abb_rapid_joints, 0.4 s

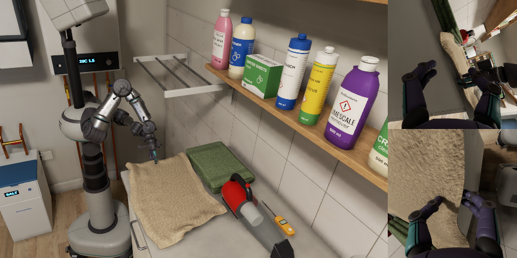R joints 144 -20 -24 128 12 -19 -110, 263 -300 5, -1 -44 -90, 0 90 -44, 26, tips 0 -19 96, 8 18 97, -8 18 97. L joints 51 9 103 101 6 22 16, 321 -176 23, 38 -92 -8, -43 -25 87, 45, tips 0 29 96, 8 -28 97, -8 -28 97. Torso joints 275. Camera -66 -1328 843, 40 76 -51, 90 -43 6
T_ROB_R: MoveAbsJ [144.2,-20.1,-24.2,128.5,12.1,-19.1,-110.3], vmax, fine, tool0;
T_ROB_R: g_MoveTo 25.9;
T_ROB_R: Set_thumb [0.0,-19.3,96.0];
T_ROB_R: Set_index [7.6,18.0,96.7];
T_ROB_R: Set_middle [-7.6,17.8,96.9];
T_ROB_L: MoveAbsJ [51.0,9.4,102.8,101.0,6.4,21.9,15.6], vmax, fine, tool0;
T_ROB_L: g_MoveTo 45.3;
T_ROB_L: Set_thumb [0.0,28.9,96.1];
T_ROB_L: Set_index [7.6,-27.7,96.7];
T_ROB_L: Set_middle [-7.6,-27.7,97.0];
Set_torso [275.2];

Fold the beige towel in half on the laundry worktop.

T_ROB_R: MoveAbsJ [144.8,-20.2,-24.3,128.4,11.9,-19.8,-110.5], vmax, fine, tool0;
T_ROB_R: g_MoveTo 11.8;
T_ROB_R: Set_thumb [0.0,-11.7,96.1];
T_ROB_R: Set_index [7.6,10.3,96.7];
T_ROB_R: Set_middle [-7.6,10.0,96.9];
T_ROB_L: g_MoveTo 45.6;
T_ROB_L: Set_thumb [0.0,28.8,96.2];
T_ROB_L: Set_index [7.6,-27.6,96.7];
T_ROB_L: Set_middle [-7.6,-27.6,97.0];
